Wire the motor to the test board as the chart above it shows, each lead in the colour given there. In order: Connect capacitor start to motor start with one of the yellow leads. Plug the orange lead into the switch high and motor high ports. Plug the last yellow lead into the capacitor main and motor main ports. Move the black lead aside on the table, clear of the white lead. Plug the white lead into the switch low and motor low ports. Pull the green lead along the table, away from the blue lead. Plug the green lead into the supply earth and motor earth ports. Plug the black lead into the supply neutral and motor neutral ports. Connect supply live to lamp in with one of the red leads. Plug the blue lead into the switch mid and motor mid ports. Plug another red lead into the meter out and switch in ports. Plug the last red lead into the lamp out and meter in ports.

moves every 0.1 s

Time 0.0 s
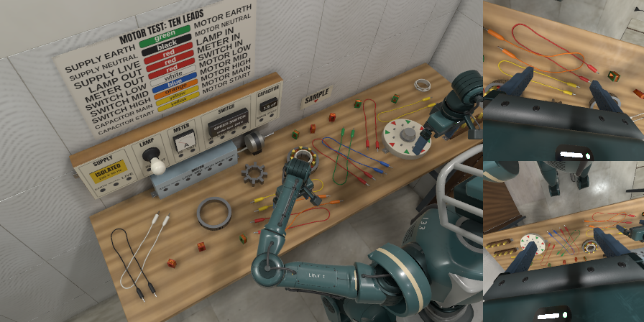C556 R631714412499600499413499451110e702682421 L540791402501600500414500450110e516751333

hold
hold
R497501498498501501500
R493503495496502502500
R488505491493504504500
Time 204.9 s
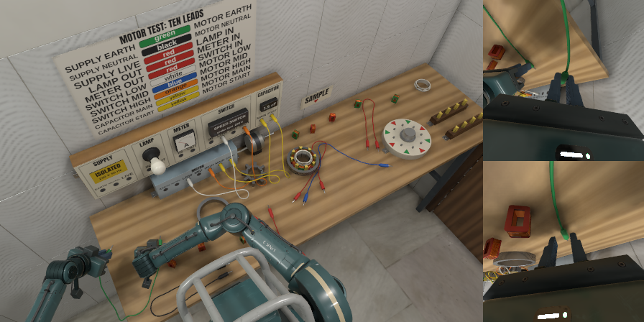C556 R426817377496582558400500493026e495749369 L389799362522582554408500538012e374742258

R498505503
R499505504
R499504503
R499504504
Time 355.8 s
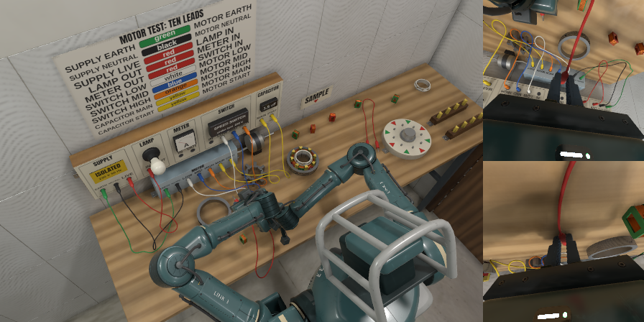C556 R512821408462582543425500433012e593748421 L496772394465582546420500439012e460708321

hold
hold
R500499500
R500491500 L500497500
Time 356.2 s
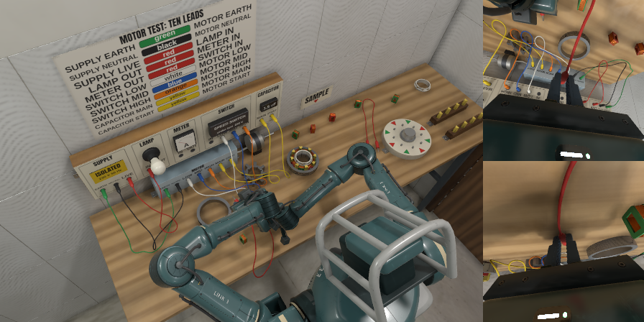C556 R512821408462582543425500434012e593748421 L496772394465582546420500439012e460708321

R500480500 L500493500
R503466501 L501488500
R505456501500501500500e511472502 L501484499
R511451502500502500500e515467501 L502483499500501500500
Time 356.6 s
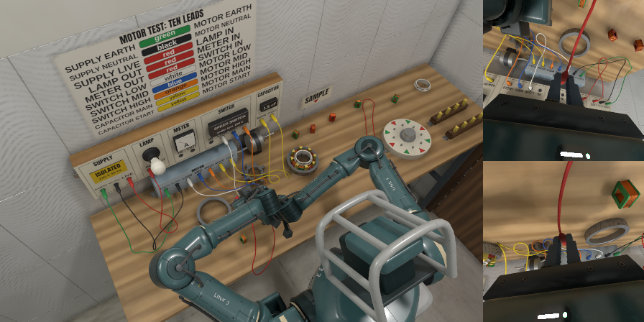C556 R514805408462582543425500434012e596740422 L496766394465582546420500440012e461706319

R516451503500503500500 L503485498500502500500
R520452505500503500500 L505487498500502500500
R522453506500504499500 L506487498500502500500
R523453506500504499500e525472497 L505487498500503500500
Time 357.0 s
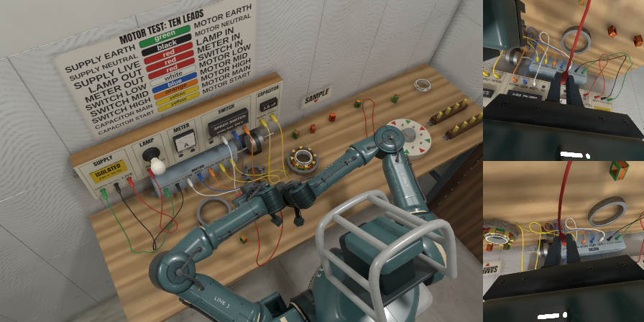C556 R523784410464582545422500438012e606728422 L498760393467582547418500442012e461704317

R523454505500504500500 L505487498500503500500
R521454507500504500500 L502487499500503499500
R518453510499505500500 L499488501501503499500
R507454514498505502500 L488488507502503497500
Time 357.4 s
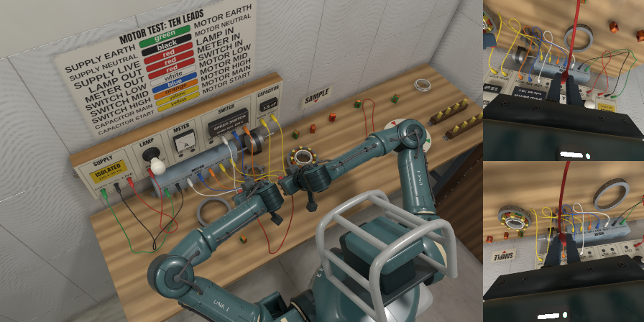C556 R531763414466582546418498443012e617718420 L498755393470582549416501446012e461703315

R494457519498505504500 L476488513503502496500
R479468524497505506500e495492496 L465490519503502494500e486514484
R466480525496504507500 L458493523504502493500e485517485
R459490525496503508500 L455497524505501492500e485520488
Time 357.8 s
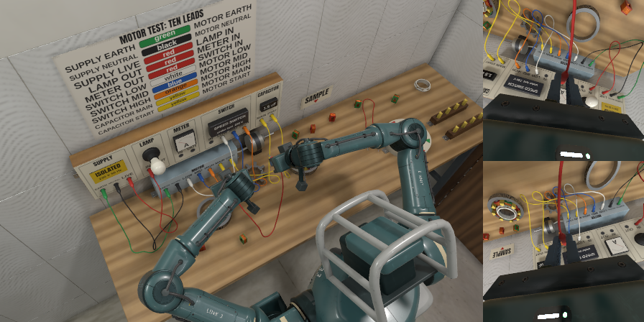C556 R521751423462582543415488449012e615715419 L483751401479582554415512449012e455709309

R456497525496502508500 L455499525505501493500e488519492
R455501526496502509500 L456501527505501492500
R454504526495501511500 L459504528506501491500
R456512526494501513500 L466512530507500488500
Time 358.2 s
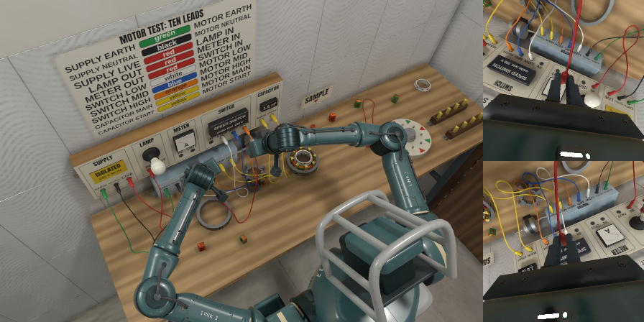C556 R502752434452579538416472453012e603720419 L465752413491579561417527452012e450718307

R460520526493501515500 L475520533508500486500
R464527525493501515500e487529505 L485529535509500486500e496523514
R467533522493500514500e487530504 L494534535508500488500e498523517
R467536520495500510500e481530500 L500537536506500491500e502521525
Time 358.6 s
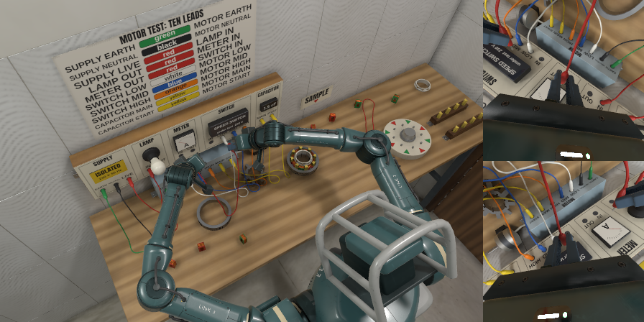C556 R487764445438572531423452458012e596732421 L458765428505572569424548456012e448728313

R467537518497500506500e474527495 L504537537503500495500
R471532513 L505532531
R478525509 L505523523
R488514505 L504512513501500500500
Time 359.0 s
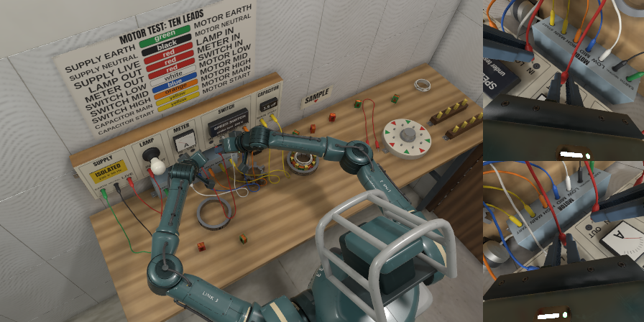C556 R476776450436570530425449459012e586741418 L460777440507571570426551456012e451734325

hold
hold
hold
L500500500
